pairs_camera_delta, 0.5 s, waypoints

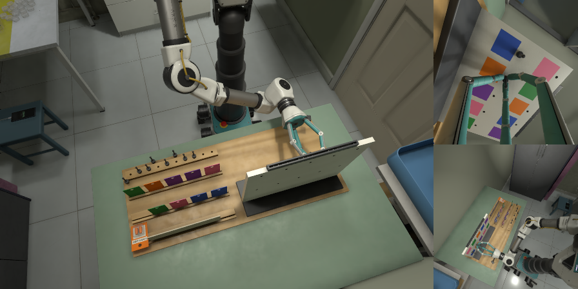R 306 53 804, 28 85 -45, -4 -46 -89, 10, tips 0 -11 199, 9 6 199, -11 6 199. Base. Camera 889, -4 -44 -90

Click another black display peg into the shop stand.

position x=+2 y=+9 z=-4 grip=-10 thumb thumb_x=+0 thumb_y=+10 thumb_z=-3 index index_x=-14 index_y=-7 index_z=-6 middle middle_x=+13 middle_y=-8 middle_z=-5 | base forward=+0 left=+0 turn_left=+0.0
